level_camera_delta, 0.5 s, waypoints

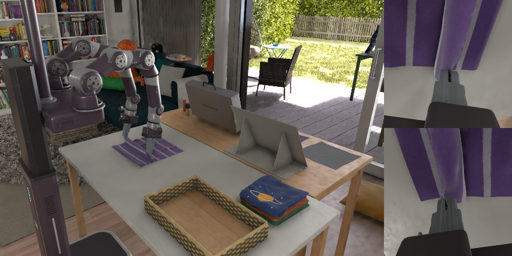R -228 734 1484, -19 96 -22, 75 28 60, 1. L -398 735 1705, -26 95 -15, -74 -30 -61, 2. Base. Camera 1602, 0 38 93, 100 0 0

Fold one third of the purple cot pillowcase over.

R465463472507500493501 L465462472506501491498 B501500500
